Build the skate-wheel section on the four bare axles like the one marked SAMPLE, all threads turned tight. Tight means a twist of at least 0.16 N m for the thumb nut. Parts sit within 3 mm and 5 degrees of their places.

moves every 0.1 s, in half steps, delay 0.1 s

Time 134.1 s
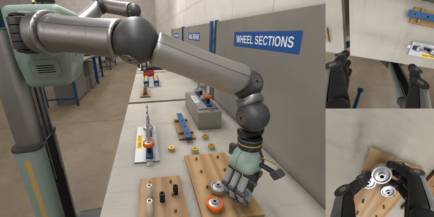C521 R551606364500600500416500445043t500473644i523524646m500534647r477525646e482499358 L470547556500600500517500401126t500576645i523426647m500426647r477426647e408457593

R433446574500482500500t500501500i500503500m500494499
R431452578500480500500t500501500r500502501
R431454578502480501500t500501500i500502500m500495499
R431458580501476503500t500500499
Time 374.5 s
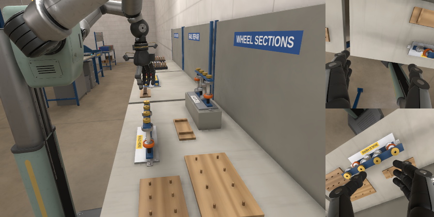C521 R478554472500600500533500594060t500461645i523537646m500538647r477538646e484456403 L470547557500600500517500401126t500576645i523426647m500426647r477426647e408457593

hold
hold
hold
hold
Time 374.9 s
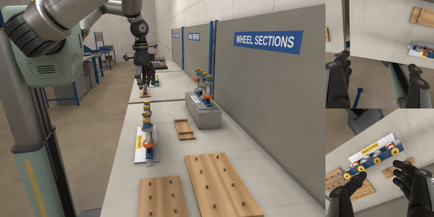C521 R478554472500600500533500594060t500461645i523537646m500538647r477538646e484456403 L470547557500600500517500401126t500576645i523426647m500426647r477426647e408457593

done
